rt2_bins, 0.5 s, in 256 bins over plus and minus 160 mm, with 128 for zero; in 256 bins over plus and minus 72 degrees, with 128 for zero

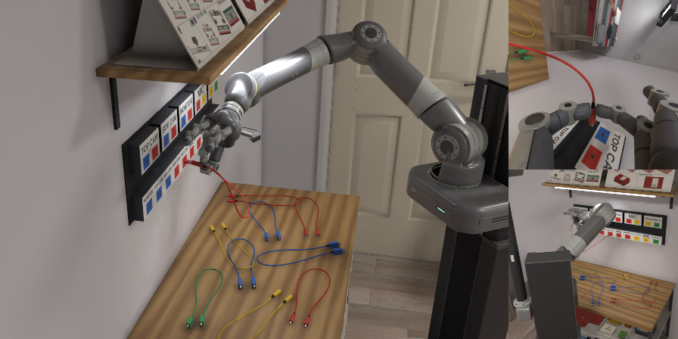R 762 -116 1204, 64 62 -46, 20 44 88, 4, tips 0 -14 157, 30 94 176, 0 13 160, -30 94 176. Base. Camera 1164 1232 1852, -34 -84 -42, -93 37 1

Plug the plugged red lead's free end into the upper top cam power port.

0 153 111 141 135 129 125 255 128 125 130 128 126 129 128 131 131 128 127 129 128 128 128
